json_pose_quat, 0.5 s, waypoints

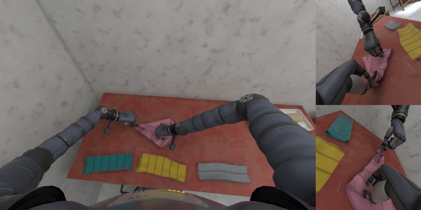R 426 -17 816, 1 2 -100, 37 93 2, 5, tips 15 32 124, 15 61 126, 6 43 74, -10 40 66, -21 39 60. L 483 146 872, 4 -21 -98, -16 96 -21, 0, tips 15 -41 125, 17 -56 126, 7 -45 63, -10 -43 56, -22 -42 50. Base. Head 0 54. Camera 122 0 1596, 58 0 -81, 0 -100 0
{"right": {"position": [0.426, -0.017, 0.816], "rotation": [0.001, 0.190, 0.982, 0.011], "gripper": 0.005, "thumb": [0.015, 0.032, 0.124], "index": [0.015, 0.061, 0.126], "middle": [0.006, 0.043, 0.074], "ring": [-0.010, 0.040, 0.066], "little": [-0.021, 0.039, 0.060]}, "left": {"position": [0.483, 0.146, 0.872], "rotation": [0.010, -0.083, 0.991, -0.104], "gripper": 0.000, "thumb": [0.015, -0.041, 0.125], "index": [0.017, -0.056, 0.126], "middle": [0.007, -0.045, 0.063], "ring": [-0.010, -0.043, 0.056], "little": [-0.022, -0.042, 0.050]}, "base": [0.000, 0.000, 0.000], "head": [0.001, 0.948]}

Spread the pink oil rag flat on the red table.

{"right": {"position": [0.424, -0.020, 0.816], "rotation": [0.000, 0.190, 0.982, 0.012], "gripper": 0.000, "thumb": [0.015, 0.041, 0.124], "index": [0.017, 0.048, 0.124]}, "left": {"thumb": [0.018, -0.065, 0.114], "index": [0.020, -0.032, 0.115], "middle": [0.007, -0.044, 0.063], "little": [-0.021, -0.042, 0.050]}, "head": [-0.001, 0.948]}
